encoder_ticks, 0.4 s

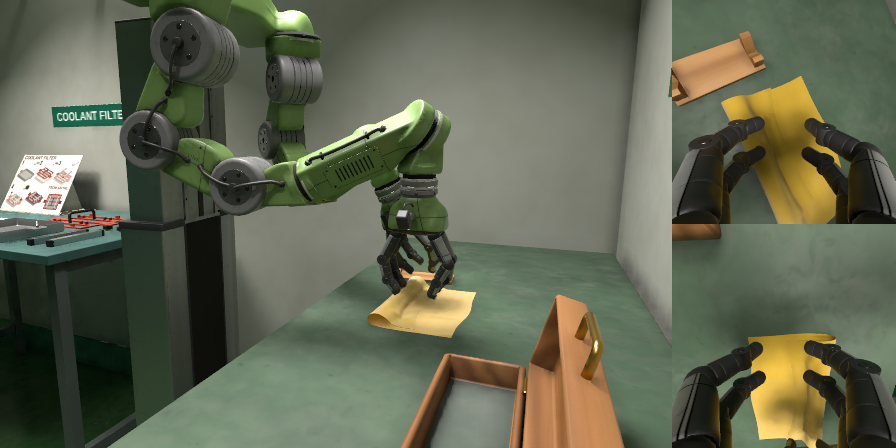R joints -8 -27 79 62 119 150 -48, 449 -147 80, 0 1 -100, -100 9 0, 43, tips 18 -30 147, 18 30 147, -18 30 147, -18 -30 147. L joints -41 -30 67 77 109 129 -43, 437 29 75, 39 21 -90, 82 -52 24, 42, tips 18 29 147, 18 -29 147, -18 -29 147, -18 29 147. Torso joints 731. Base. Camera 566 -895 311, -32 93 -17, 95 33 0
1961,1735,2951,2750,3400,3751,1498,43,18,-30,147,18,30,147,-18,30,147,-18,-30,147,1586,1705,2808,2929,3286,3511,1559,42,18,29,147,18,-29,147,-18,-29,147,-18,29,147,731,0,0,2048

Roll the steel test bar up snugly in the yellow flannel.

2003,1751,2957,2727,3401,3745,1460,55,18,-36,147,18,36,147,-18,36,147,-18,-36,147,1452,1635,2730,3016,3214,3296,1611,53,18,34,147,18,-33,147,-18,-33,147,-18,33,147,731,0,0,2048
